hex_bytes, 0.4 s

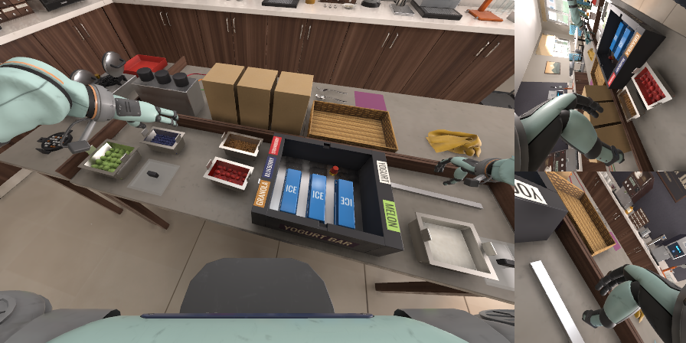R 644 503 319, 11 99 1, 7 -2 100, 38, tips 13 14 104, 18 65 105, 4 65 105. L -255 298 350, -12 82 56, -98 0 -21, 66, tips 13 0 104, 20 -78 105, 5 -79 106. Base. Head 0 50. Camera 608, 0 83 56, 100 0 0

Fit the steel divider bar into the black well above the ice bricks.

67274CAC9889826A7987B8008008008008008008008008008008008008008008002F8800800800800800800800800800800800800800800
